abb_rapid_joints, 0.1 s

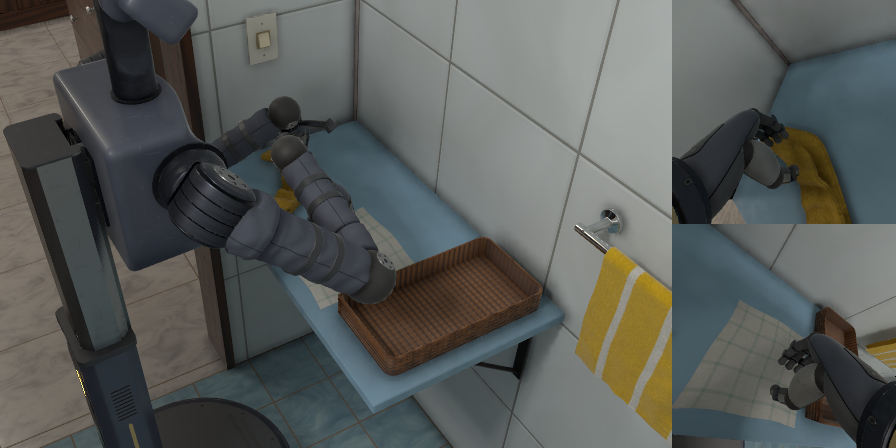R joints 48 16 -76 118 23 -114 93, 399 -8 105, -14 0 -99, 96 -24 -14, 34, tips 15 23 124, 21 71 125, 4 71 125, -12 71 121, -27 74 109. L joints 11 10 -12 111 -22 -102 49, 493 279 74, -5 6 -100, -68 -73 -1, 45, tips 15 -17 124, 21 -76 125, 4 -76 125, -13 -77 121, -28 -79 109. Torso joints 787. Base. Camera -235 -1061 1152, 40 65 -65, 85 -53 0
T_ROB_R: MoveAbsJ [47.7,16.2,-76.4,117.8,22.6,-113.6,93.0], vmax, fine, tool0;
T_ROB_R: g_MoveTo 33.7;
T_ROB_R: Set_thumb [15.4,22.8,124.1];
T_ROB_R: Set_index [21.1,71.5,125.1];
T_ROB_R: Set_middle [4.3,71.4,125.0];
T_ROB_R: Set_ring [-12.4,71.4,121.2];
T_ROB_R: Set_little [-27.5,74.0,109.1];
T_ROB_L: MoveAbsJ [11.2,9.8,-11.8,111.5,-22.1,-102.1,48.9], vmax, fine, tool0;
T_ROB_L: g_MoveTo 44.7;
T_ROB_L: Set_thumb [14.8,-16.7,124.1];
T_ROB_L: Set_index [21.1,-76.5,125.1];
T_ROB_L: Set_middle [4.1,-76.5,125.4];
T_ROB_L: Set_ring [-12.7,-77.1,121.4];
T_ROB_L: Set_little [-27.6,-78.7,109.4];
Set_torso [787.0];
Set_base [0.0,0.0,0.0];

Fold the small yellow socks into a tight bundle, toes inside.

T_ROB_R: MoveAbsJ [54.2,21.8,-79.7,120.5,33.3,-115.5,106.9], vmax, fine, tool0;
T_ROB_R: g_MoveTo 33.9;
T_ROB_R: Set_thumb [15.5,22.5,124.2];
T_ROB_R: Set_index [21.1,71.4,125.1];
T_ROB_R: Set_middle [4.3,71.5,124.9];
T_ROB_R: Set_ring [-12.4,71.5,121.2];
T_ROB_R: Set_little [-27.4,74.2,109.1];
T_ROB_L: MoveAbsJ [10.0,6.7,-12.2,111.4,-25.2,-101.9,54.9], vmax, fine, tool0;
T_ROB_L: g_MoveTo 44.3;
T_ROB_L: Set_thumb [14.7,-17.0,124.2];
T_ROB_L: Set_index [21.2,-76.4,125.7];
T_ROB_L: Set_middle [4.0,-76.0,125.4];
T_ROB_L: Set_ring [-12.6,-77.2,121.3];
T_ROB_L: Set_little [-27.6,-78.2,109.2];
